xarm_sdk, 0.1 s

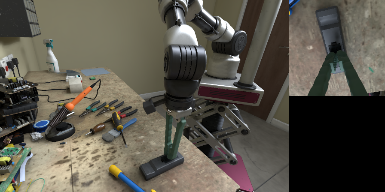R 221 559 807, -1 -1 -100, 72 -69 0, 0. Camera 210 888 1127, 26 -87 -41, -95 -31 5
arm.set_servo_cartesian([221.2, 558.7, 807.1, 179.8, 1.0, 46.1])
arm.set_gripper_position(0)

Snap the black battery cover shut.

arm.set_servo_cartesian([220.8, 558.3, 812.7, 179.8, 1.1, 46.1])
